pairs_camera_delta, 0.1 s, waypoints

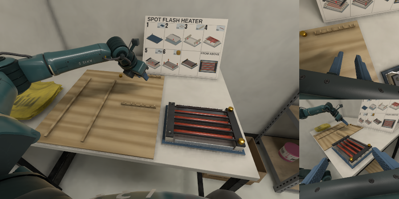R 395 80 319, -70 -22 68, 68 -50 54, 110. L -31 -105 669, 35 29 89, 80 40 -45, 30. Base. Camera 472, 0 -73 -68

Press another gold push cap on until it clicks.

R: position x=+0 y=+0 z=+0 | L: position x=-110 y=-68 z=+73 rotation rx=+0.2 ry=-13.9 rz=-13.3 | base forward=+0 left=+0 turn_left=+0.0
